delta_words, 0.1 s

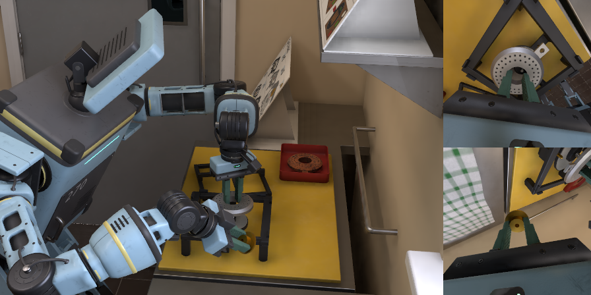R 53 889 1268, 64 64 42, -23 -37 90, 27. L 37 932 1521, 0 100 1, -92 0 -40, 22. Base. Camera 1057, 0 46 89, 100 -1 0

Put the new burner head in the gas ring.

R up 1 away 1 tipaway 0 close 27 L left 10 up 2 near 6 tipaway 0 open 13 B500500500
